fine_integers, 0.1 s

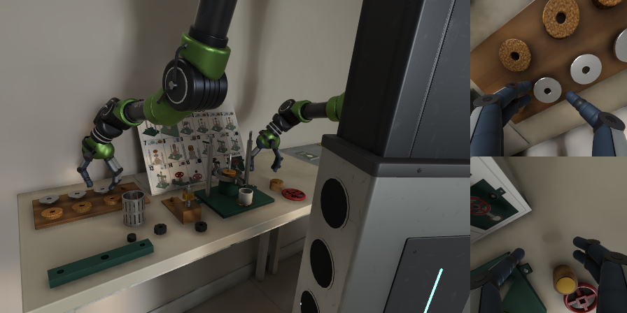R 558 9 877, 14 1 -99, 10 -100 0, 76, tips 0 -47 146, 12 46 147, -12 46 147. L 437 567 862, 0 0 -100, 17 99 0, 53, tips 0 36 146, 12 -35 147, -12 -34 147. Base. Camera -403 313 1242, 93 -18 -31, -17 -98 8
55829,883,87722,-31227,-1557,-2193,7561,0,-4683,14584,1151,4588,14705,-1151,4588,14705,43749,56652,86182,2628,31305,-55,5339,0,3588,14562,1152,-3479,14692,-1152,-3443,14656,0,0,0

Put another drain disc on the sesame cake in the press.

55829,865,87728,-31217,-1555,-2195,7616,0,-4676,14599,1151,4667,14693,-1152,4666,14693,43722,56556,85058,2625,31295,-48,5582,0,3708,14562,1151,-3618,14694,-1152,-3576,14658,25,-3,-2
